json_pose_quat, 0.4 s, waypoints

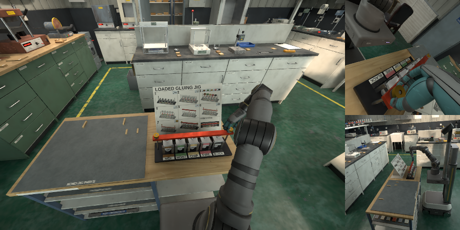R 429 -192 144, 0 0 -100, -23 97 0, 23, tips 12 20 105, 18 56 106, 3 55 105. Base. Camera 23 149 633, 74 -8 -67, -10 -99 0
{"arm": {"position": [0.429, -0.192, 0.144], "rotation": [0.000, -0.114, 0.993, -0.001], "gripper": 0.023, "thumb": [0.012, 0.020, 0.105], "index": [0.018, 0.056, 0.106], "middle": [0.003, 0.055, 0.105]}, "base": [0.000, 0.000, 0.000]}

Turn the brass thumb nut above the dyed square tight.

{"arm": {"position": [0.430, -0.192, 0.144], "rotation": [-0.001, 0.276, 0.961, -0.002], "gripper": 0.006, "thumb": [0.013, 0.034, 0.101], "index": [0.018, 0.046, 0.103], "middle": [0.003, 0.052, 0.104]}}
